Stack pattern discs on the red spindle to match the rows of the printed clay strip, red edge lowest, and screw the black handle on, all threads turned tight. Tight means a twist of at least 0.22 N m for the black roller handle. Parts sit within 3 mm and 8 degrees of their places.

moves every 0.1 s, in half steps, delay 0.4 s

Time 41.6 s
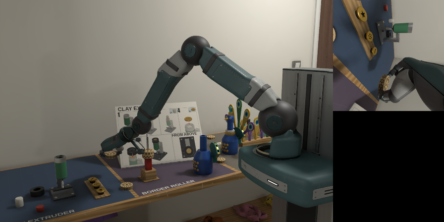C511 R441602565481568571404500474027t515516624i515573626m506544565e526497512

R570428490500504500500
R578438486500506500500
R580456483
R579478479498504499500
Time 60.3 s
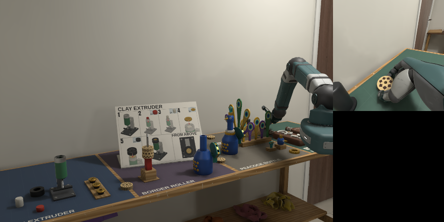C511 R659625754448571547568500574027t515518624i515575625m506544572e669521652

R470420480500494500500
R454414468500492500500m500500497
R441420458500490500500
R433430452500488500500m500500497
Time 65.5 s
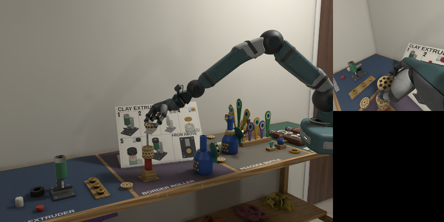C511 R483572561454572448426501567027t515518624i515575625m506545563e608491572

hold
hold
hold
hold
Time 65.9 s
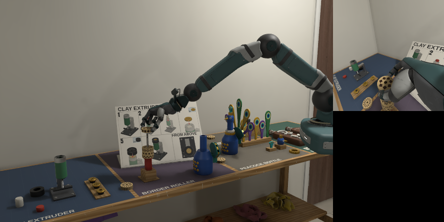C511 R481574558454571447425500566027t515518624i515575625m506545563e605494571

hold
hold
R502500501
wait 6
R500504497
R498508496
R498510499
R500510500
R500508500
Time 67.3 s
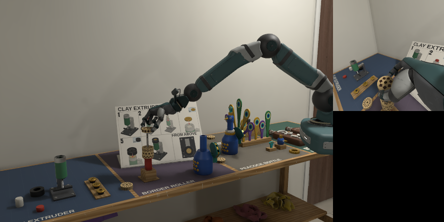C511 R481574559454571448425500566027t515518624i515575625m506545563e605494571

R500510500
R500514500
R500518500
R500530500
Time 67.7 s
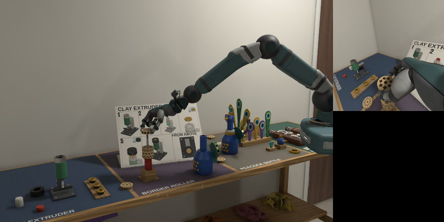C511 R481576558454571447425500566027t515518624i515575625m506545563e604495571

R502542501
R502546501
R500540500
R500530500
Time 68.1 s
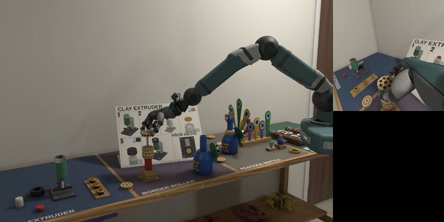C511 R481579558454571447425500566027t515518624i515575625m506545563e603497571

R500518500
R500510500
hold
hold
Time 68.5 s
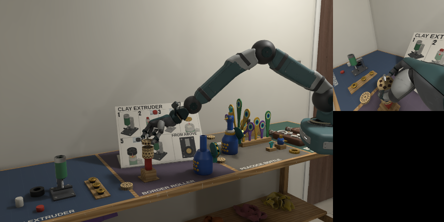C511 R481588558454571447425500566027t515518624i515575625m506545563e599501570

hold
Rt500507499i501493499
Rt501500500i500499500
Rt500498500i500502500
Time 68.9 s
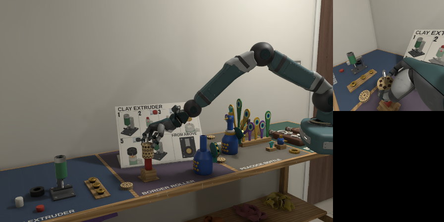C511 R481591558454571447425500566028t515518624i515575625m506545563e598502570

Rt500496500i500504500
Rt500490500i500511500m500499503
Rt500490500i500511500m500499507
Rt500493500i500507500m500499508
Rm500500506
Rm500500505
hold
R507496508
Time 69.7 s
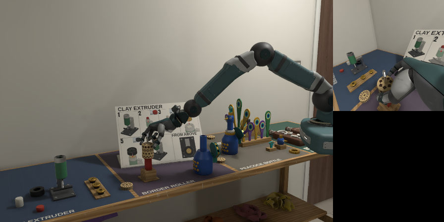C511 R481591558454571447425500566041t515509624i515586625m506544566e598502570

R517492518503500500500m500500501
R535486534506502499500
R553480553507504498500
R567474564508504496500
